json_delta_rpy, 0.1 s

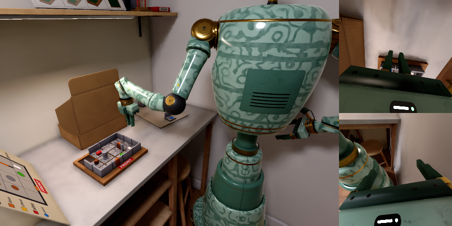R 112 -198 878, 55 65 -53, 83 -48 27, 110. L -2 592 909, 4 -4 -100, -47 -88 2, 16. Base. Camera -834 234 1411, 88 16 -45, 17 -98 -1

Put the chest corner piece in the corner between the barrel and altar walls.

{"left": {"position": {"x": 17.9, "y": -16.6, "z": -0.4}, "rotation": {"roll": -0.9, "pitch": -0.8, "yaw": -0.6}}}
